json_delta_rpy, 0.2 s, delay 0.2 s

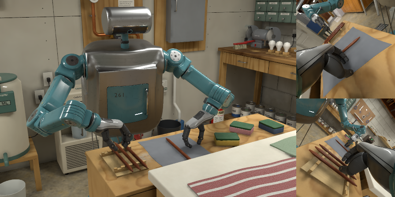R 513 -124 70, -5 29 -96, -16 94 29, 18, tips 15 30 124, 21 63 125, 4 63 125. L 472 192 15, 0 0 -100, -13 99 0, 32, tips 15 -23 124, 21 -71 125, 4 -70 125. Base. Camera 1499 -328 560, -91 29 -30, 30 95 -1

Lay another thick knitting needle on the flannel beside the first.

{"right": {"position": {"x": 0.0, "y": -0.6, "z": -0.8}}}
